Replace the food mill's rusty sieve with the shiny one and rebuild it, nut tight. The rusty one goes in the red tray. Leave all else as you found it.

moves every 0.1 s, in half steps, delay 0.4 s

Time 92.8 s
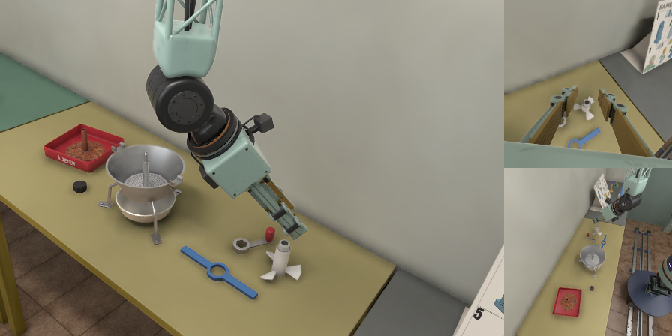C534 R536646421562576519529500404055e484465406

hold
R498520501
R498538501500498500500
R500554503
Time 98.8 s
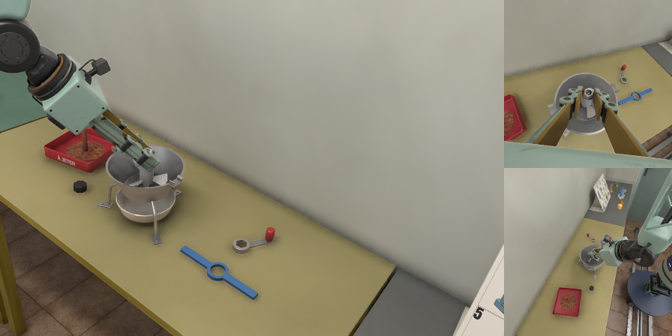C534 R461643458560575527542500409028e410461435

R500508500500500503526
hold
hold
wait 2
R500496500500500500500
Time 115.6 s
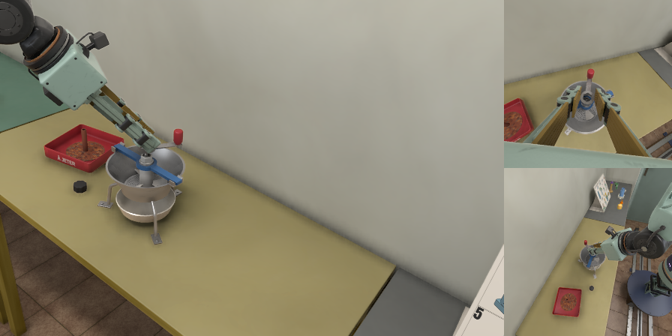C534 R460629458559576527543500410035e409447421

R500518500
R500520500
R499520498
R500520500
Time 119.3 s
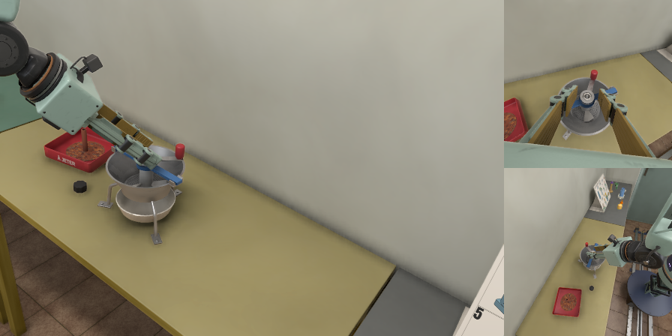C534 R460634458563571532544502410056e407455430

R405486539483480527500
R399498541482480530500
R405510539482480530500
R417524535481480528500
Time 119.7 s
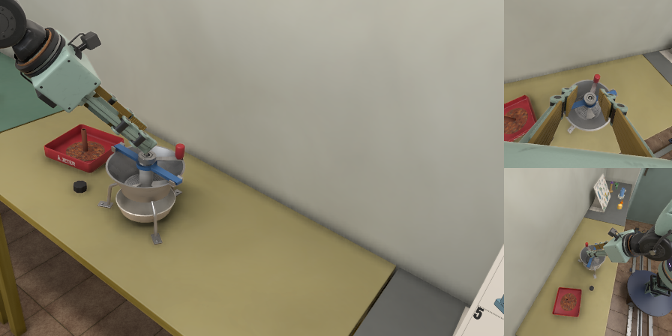C534 R454627461555577532549501413051e405443417

R437536528482480526500
R449542522485482523500
R466542517488486521500
R477540512488488518500
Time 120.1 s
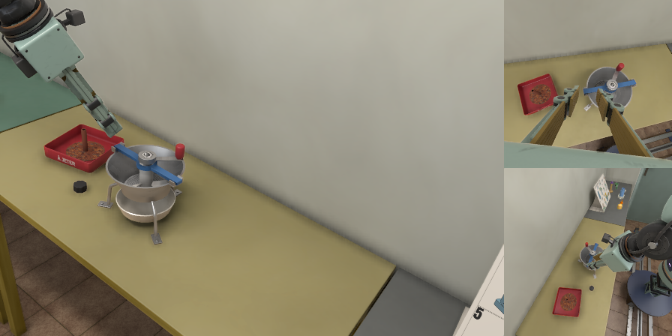C534 R434627468537589527560499420046e402439412

R483536507491490514500
R486536505491492511500
R488534504493492510500
R491534504493492510500
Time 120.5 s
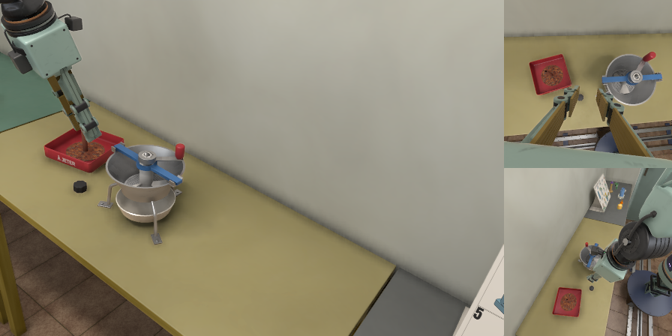C534 R425635472522596520568499427046e405443418

R492534503493492510500
R494532499491494509500
R496538501491492509500
R494542502491492509500
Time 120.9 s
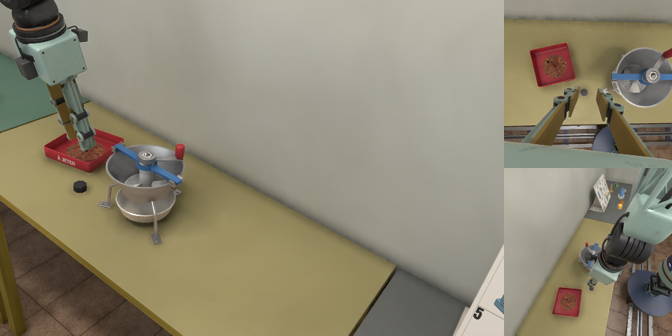C534 R422642473514598514573500431046e407449423

R496548501490492510500
R496552501490490510500
R497550500490492510500
R497542500493494507500
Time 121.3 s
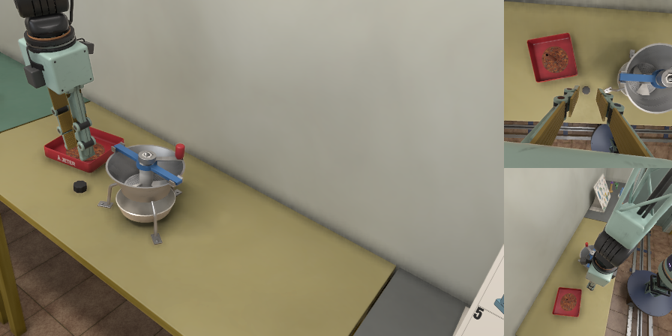C534 R421650474508599509576500435046e411455429

R499526498
hold
hold
hold
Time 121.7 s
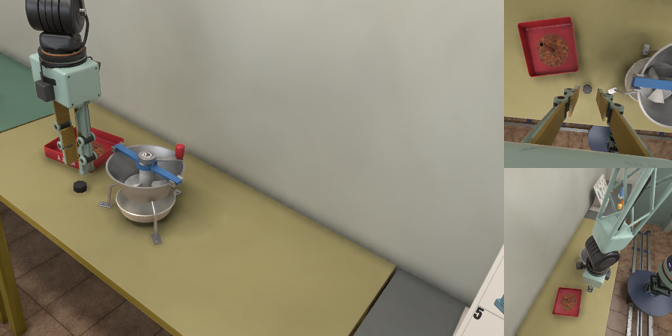C534 R420660474502600501579499439046e414464437

R500514500500498500500
R500530500
R498540501
R498536501500498500500
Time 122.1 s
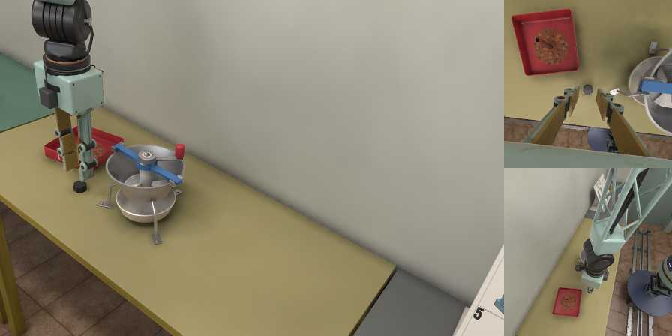C534 R420662474501600501580500440046e415465438

R500530500
R500524500
R500512500
R500504500
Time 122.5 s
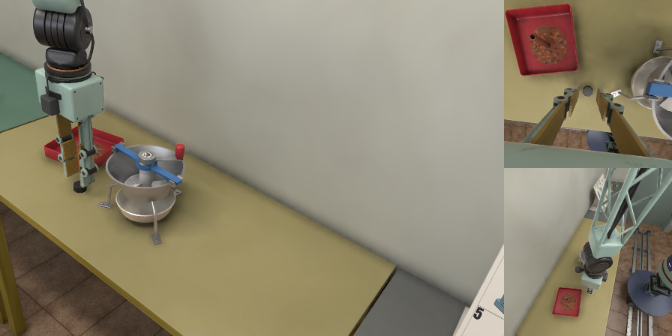C534 R420668474500600500581500441046e415471442

hold
R500500500500500500460
R500500500500500500460
R500500500500500500460
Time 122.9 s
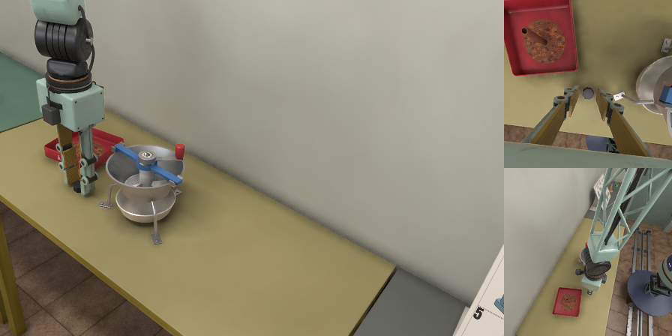C534 R420672474500600500581500441046e416474444

R500500500500500500465
R500500500
hold
hold
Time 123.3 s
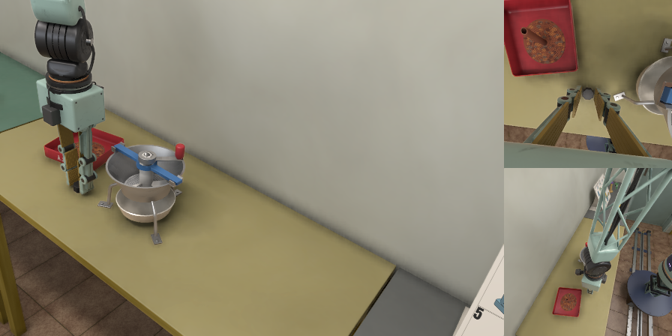C534 R420672474500600500581500441028e416473444

hold
R500480500
R500458500
R502426499
R506408498
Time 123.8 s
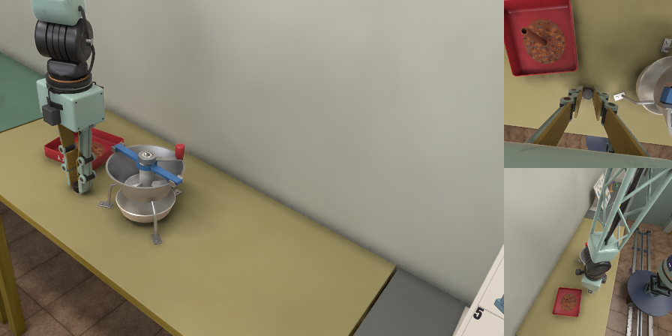C534 R420672474500600500581500441027e416473444

R509394496
R515392494
R526394491
R535396487
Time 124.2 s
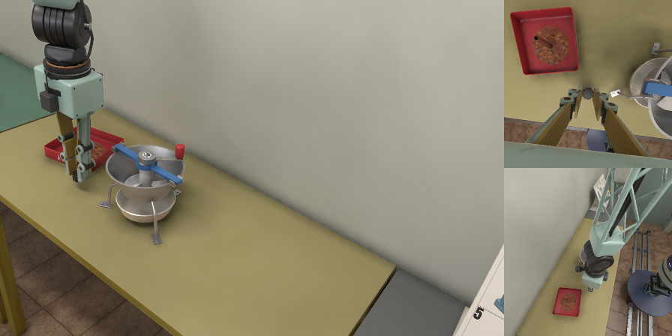C534 R420659474501600501581500441027e415462435

R547408483497502500500
R559426479
R573450475
R584470469
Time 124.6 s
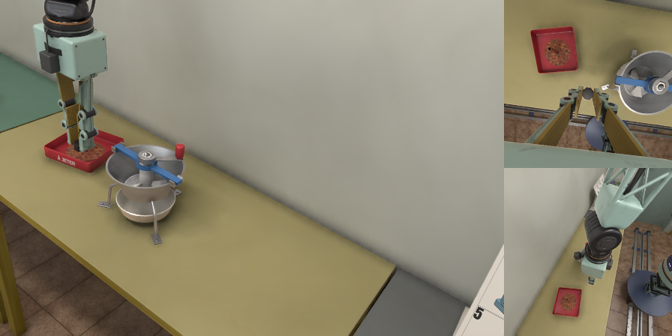C534 R425637472500600501581500441027e416446420

R596490465
R600502465
R594510467
R578514471
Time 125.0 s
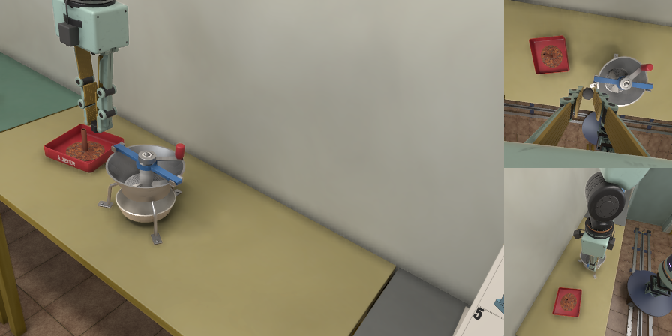C534 R439625467500600501581500441027e424438409

R552520480499500496500
R527522490
R509516496
hold
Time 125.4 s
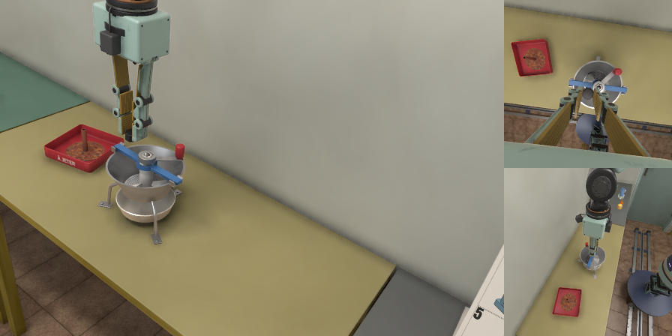C534 R458626460499600501581501441027e437439405

hold
hold
R500506503
R500512503501502502500
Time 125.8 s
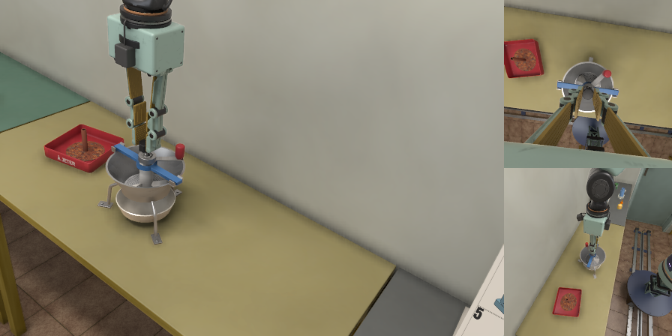C534 R461629459501600500581500441027e439441407

R501514502
R500512500
R500510500
R500510500500506500500
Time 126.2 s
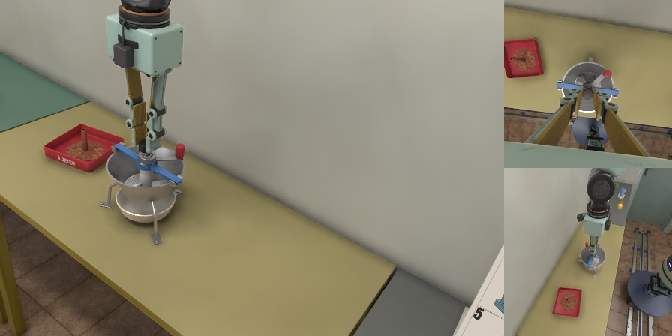C534 R461630459501600500580500440027e440441408

R500508500500532500500
R500508500500562500500
R500508500500580500500
R500508500500584500500
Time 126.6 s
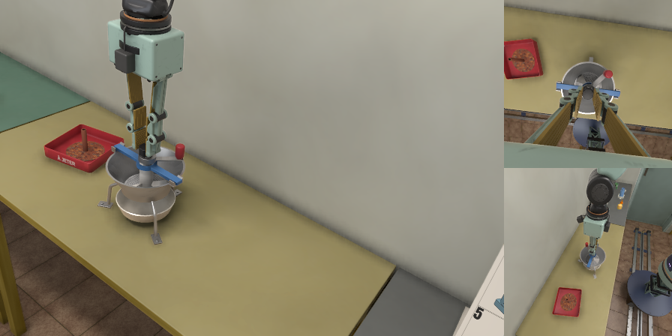C534 R461632459500600501579500439027e440442409

R498508501500584500500
R498508501500586500500
R498508501500588500500
R500508503500588500500
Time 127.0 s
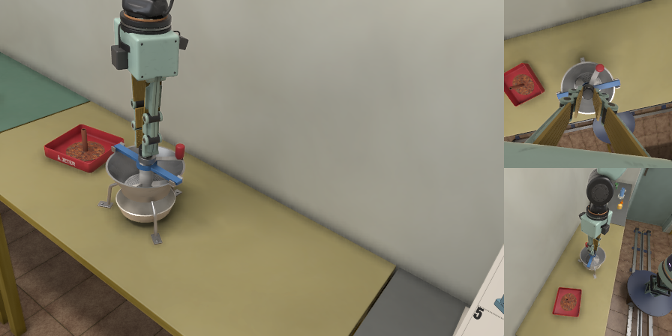C534 R461632459501600500540500408027e440442409

R500508503500586500500
R500508503500586500500
R500508503500588500500
R500508503501588502500
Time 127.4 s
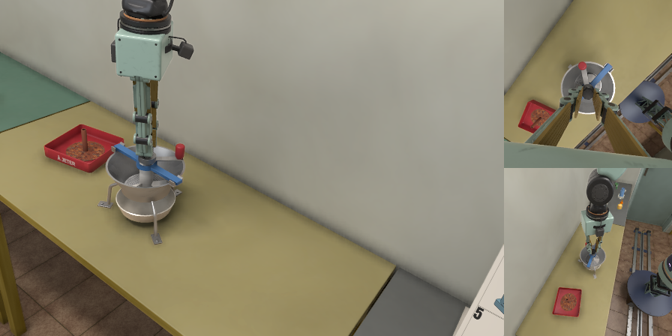C534 R461632459501600500479500402027e440443409

R500508503501588502500
R500508503500586500500
R500508503500588500500
R500508503501588502500
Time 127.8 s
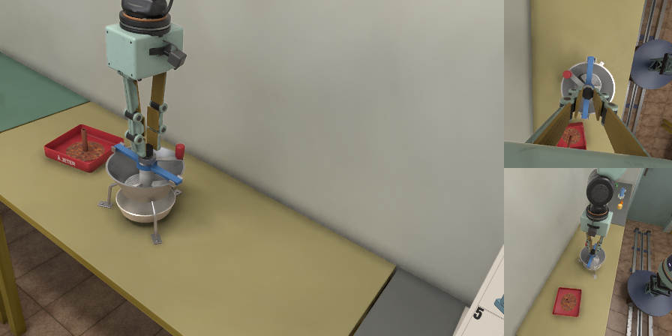C534 R461632459501600500426500433027e440443409

R501508504501588502500
R501508504502586499500
R501508504500586500500
R501508504500588500500
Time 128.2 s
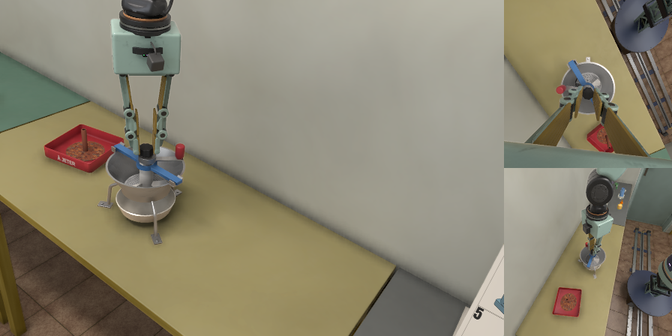C534 R461632459500600499401500489027e440443409

R502508503502588499500
R502506503502588499500
R502506503502588499500
R502506503502586499500
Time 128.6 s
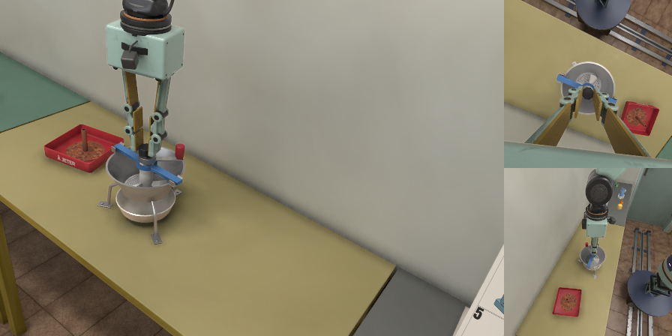C534 R461632459500600499413500549027e440443409

R502506503502586499500
R502506503500588500500
R502506503502588499500
R502506503502588499500
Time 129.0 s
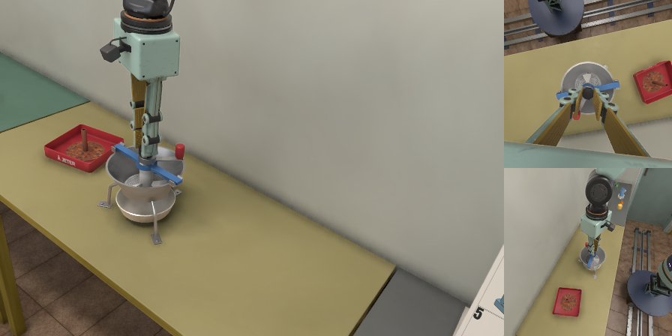C534 R461632459499600500457500590027e441443409

R502506503499586498500
R503506500500586500500
R503506500500588500500
R503506500499588498500
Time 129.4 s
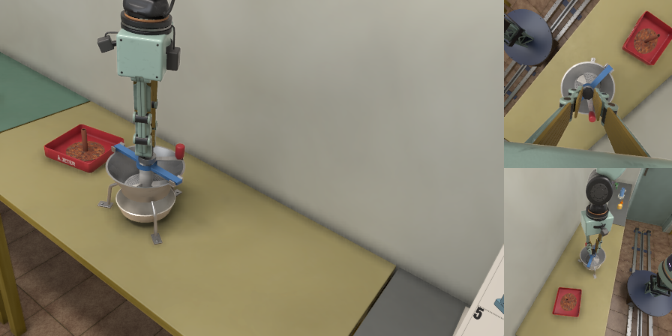C534 R461632459499600500518500598027e441443409

R501506502499586498500
R501506502500586500500
R503506500500586500500
R503506500500584500500
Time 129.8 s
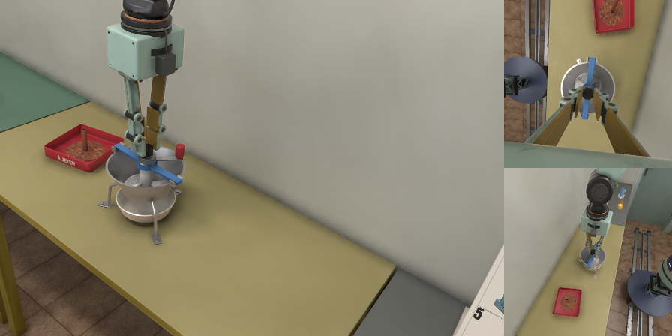C534 R461632459500600500572500569027e441443409

R501506502500582500500
R500506500500572500500
R500506500500544500500
hold
